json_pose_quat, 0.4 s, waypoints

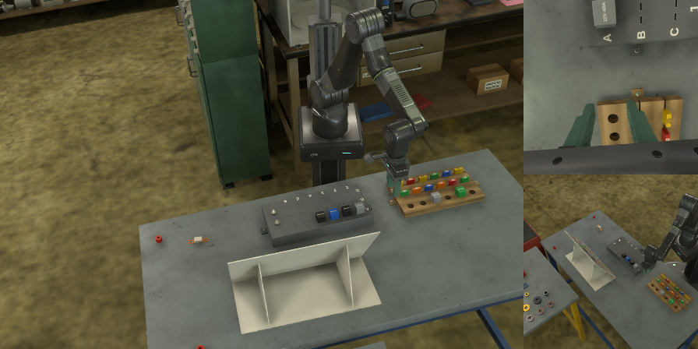R 557 176 120, 0 -1 -100, -97 -24 0, 39. Base. Camera 1976 -102 1406, -76 -8 -64, -2 100 -9
{"arm": {"position": [0.557, 0.176, 0.120], "rotation": [0.001, 0.789, -0.615, 0.003], "gripper": 0.039}, "base": [0.000, 0.000, 0.000]}

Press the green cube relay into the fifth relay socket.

{"arm": {"position": [0.523, 0.317, 0.120], "rotation": [-0.001, 0.789, -0.615, 0.001]}}
